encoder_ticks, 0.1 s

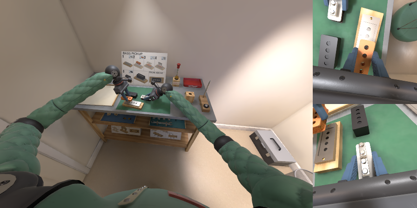R joints 40 15 -48 95 -113 62 -31, 781 170 20, 13 80 -59, 99 -17 -1, 33. L joints 44 53 -43 111 -99 95 -53, 705 293 76, -4 -29 -96, -99 16 -1, 33. Torso joints 726. Base. Camera 144 14 605, 70 8 -71, 11 -99 0
2504,2224,1501,3131,760,2757,1699,33,2549,2653,1559,3310,926,3125,1440,33,726,0,0,2048

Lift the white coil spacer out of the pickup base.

2503,2224,1502,3130,761,2755,1697,0,2544,2636,1552,3328,907,3108,1456,0,726,0,0,2048
